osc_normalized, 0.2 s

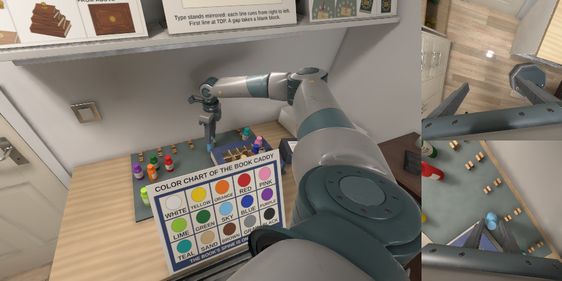R 596 -541 94, 0 0 -100, 34 -94 0, 40. L 436 545 332, 0 0 -100, 0 -100 0, 128. Base. Head -45 42. Camera 114 -59 695, 52 -53 -67, -71 -71 0

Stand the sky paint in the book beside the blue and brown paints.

[0.003, -0.003, -0.005, 0.000, 0.000, 0.000, 0.38, 0.000, 0.000, 0.000, 0.000, 0.000, 0.000, -1.00, 0.000, 0.000, 0.000, 0.000, 0.000]
